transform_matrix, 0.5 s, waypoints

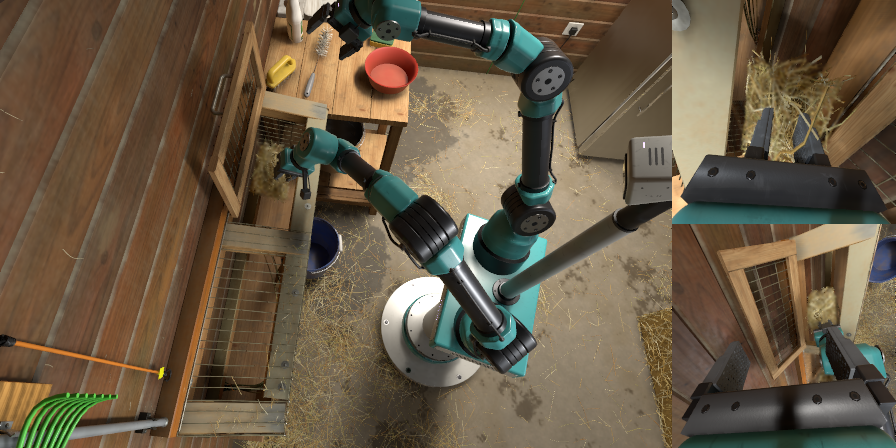R 691 -236 1396, 64 16 -75, -73 -18 -66, 94. L 747 -27 1057, 52 15 -84, 76 37 54, 27. Camera 427 527 2135, 10 -39 -92, -94 -34 4
right matrix: 0.240 -0.732 0.637 0.691 -0.971 -0.182 0.156 -0.236 0.001 -0.656 -0.754 1.396; gripper: 0.094
left matrix: -0.391 0.760 0.519 0.747 0.917 0.367 0.154 -0.027 -0.074 0.536 -0.841 1.057; gripper: 0.027

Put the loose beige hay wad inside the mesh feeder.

right matrix: 0.240 -0.732 0.637 0.691 -0.971 -0.182 0.157 -0.236 0.001 -0.656 -0.755 1.396
left matrix: -0.383 0.783 0.489 0.758 0.921 0.283 0.267 -0.023 0.071 0.553 -0.830 1.029; gripper: 0.019
